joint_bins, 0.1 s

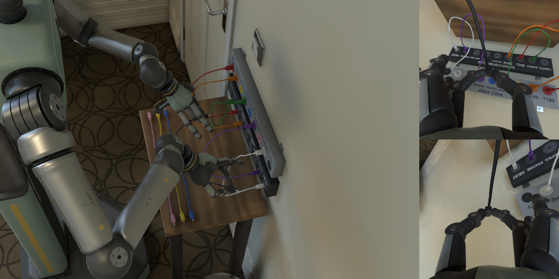R joints 21 55 -48 125 -35 -80 37, 521 -278 267, 67 -25 -70, 49 86 16, 7, tips 0 -14 145, 23 81 144, 0 10 146, -23 77 146. L joints 18 22 -47 117 -33 -77 -6, 509 3 255, 59 -20 -78, 12 98 -16, 6, tips 0 12 144, 23 -78 145, 0 -12 146, -23 -80 145. Torso joints 914. Base. Camera 241 -971 1551, 17 55 -82, 97 -24 4

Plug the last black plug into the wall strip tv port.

127 129 131 126 127 133 127 0 128 128 128 128 128 128 128 128 128 128 128 128 135 127 120 116 136 136 127 0 128 128 128 128 128 128 128 128 128 128 128 128 128 128 128 128
